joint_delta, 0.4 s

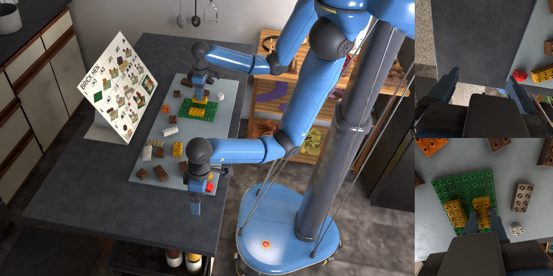R joints -13 11 97 0 -108 15, 490 -120 975, 0 0 -100, -3 -100 0, 24. L joints 35 4 110 0 -114 -35, 381 427 995, 0 0 -100, 0 -100 0, 94. Torso joints 820. Base. Camera 251 1058 1910, 12 -70 -71, -98 -19 2

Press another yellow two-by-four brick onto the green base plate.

R498496486498520500476 B500500500
